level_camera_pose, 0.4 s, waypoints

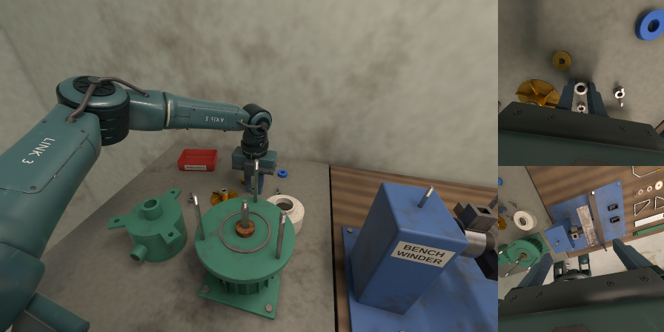R 329 37 206, 0 100 0, 93 0 -36, 110. L 15 404 476, 0 100 0, 96 0 -27, 23. Base. Head 21 34. Camera 419, 0 56 83, 100 0 0
R582509301500600500593500464110 L504601369500600500596500473023 B500500500 E500500

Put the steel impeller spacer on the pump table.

R582509302 L503602369500600500596500473040
